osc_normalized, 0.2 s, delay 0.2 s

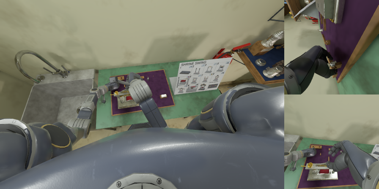R 371 34 330, 15 40 -90, 94 -33 1, 24, tips 15 27 124, 24 66 125, 6 67 126, -10 41 66, -21 38 59. L 566 176 30, 77 -2 -64, 3 100 0, 20, tips 15 -22 124, 15 -71 126, 6 -44 74, -10 -40 66, -21 -39 60. Base. Head -9 67. Camera 90 -8 825, 38 -6 -92, -15 -99 0

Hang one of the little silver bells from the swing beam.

[0.000, 0.000, 0.000, 0.000, 0.000, 0.000, 0.50, 0.000, 0.000, 0.000, 0.000, 0.000, 0.000, 0.000, 0.000, 0.000, 0.000, 0.000, 0.000, 0.000, 0.000, 0.000, 0.000, 0.000, 0.000, 0.000, 0.000, 0.000, 0.77, 0.000, -0.018, 0.000, 0.001, 0.020, 0.000, 0.000, 0.000, 0.000, 0.000, 0.000, 0.000, 0.000, 0.000, 0.000, 0.000, 0.000, 0.000, 0.000, 0.000]
